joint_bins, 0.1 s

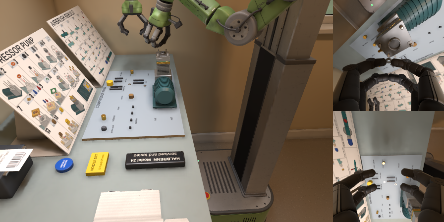R joints 8 -19 80 46 128 137 -60, 489 -255 1008, 0 0 -100, -100 -1 0, 52, tips 18 -34 134, 18 34 134, -18 34 134, -18 -34 134. L joints -41 -22 50 92 133 128 48, 391 -67 1008, 24 -18 -95, 60 80 0, 8, tips 18 12 131, 18 -12 131, -18 -6 131, -18 7 130. Torso joints 827. Base. Camera 390 846 1278, -4 -83 -55, -100 5 0

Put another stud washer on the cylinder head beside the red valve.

128 128 128 128 128 128 128 105 128 128 128 128 128 128 128 128 128 128 128 128 128 128 124 128 131 123 131 0 128 128 128 128 128 128 128 128 128 128 128 128 128 128 128 128
